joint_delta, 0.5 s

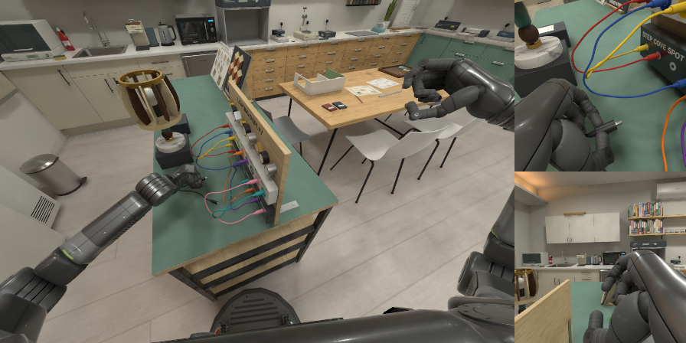R joints 18 50 36 118 101 -69 21, 387 -332 451, 39 79 -48, 79 -1 62, 15, tips 17 26 107, 17 68 108, 6 44 74, -10 40 66, -22 39 60. L joints 33 44 -45 109 23 -56 77, 525 171 82, 24 -42 -87, -95 -27 -13, 1, tips 19 -34 106, 19 -56 108, 6 -45 62, -10 -44 55, -22 -42 50. Torso joints 373. Base. Head -6 47. Camera 71 -8 604, 68 -7 -73, -10 -100 0

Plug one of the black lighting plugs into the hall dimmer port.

R500500500500500500500501t500500500i500501500m500500500r500500500l500500500 L532346459412403460515499t501488493i503512492m500500499r499500500l501500500 B500500500
